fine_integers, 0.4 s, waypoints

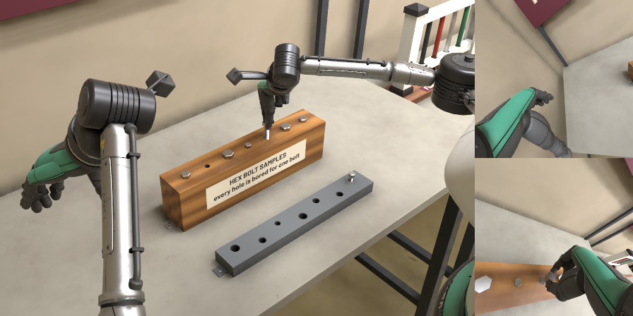R 585 -438 158, -1 0 -100, 60 -80 0, 5, tips 15 33 124, 16 62 125, 7 45 63, -10 43 56, -22 41 51. L 577 144 354, 0 0 -100, -100 0 0, 96, tips 15 12 123, 21 -106 124, 4 -106 125, -13 -107 122, -28 -104 102. Base. Camera 132 515 837, 39 -70 -60, -88 -48 -1
58530,-43776,15841,-29758,-10020,151,509,1537,3344,12390,1565,6236,12488,672,4471,6301,-1009,4305,5591,-2172,4148,5113,57692,14402,35409,22210,-22209,-12,9600,1509,1200,12309,2107,-10565,12424,400,-10619,12530,-1251,-10690,12154,-2811,-10439,10221,0,0,0

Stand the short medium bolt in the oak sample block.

58399,-43595,13200,-29758,-10017,152,0,1681,4520,12008,1733,5107,12131,671,4473,6292,-1022,4335,5567,-2094,4071,5194,57691,14400,35410,22212,-22210,-7,9600,1509,1200,12309,2107,-10565,12424,400,-10619,12530,-1251,-10690,12154,-2811,-10439,10221,-1,2,2
